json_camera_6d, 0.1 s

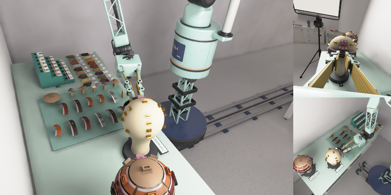R -44 -10 976, 24 73 -63, -96 9 -26, 21. Camera 788, 8 -80 -59
{"arm": {"position": [-0.044, -0.010, 0.976], "rotation": [0.134, -0.672, -0.729, -0.961, 0.092, -0.261], "gripper": 0.021}}

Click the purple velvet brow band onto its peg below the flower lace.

{"arm": {"position": [-0.042, -0.002, 0.970], "rotation": [0.134, -0.671, -0.729, -0.961, 0.090, -0.260], "gripper": 0.000}}
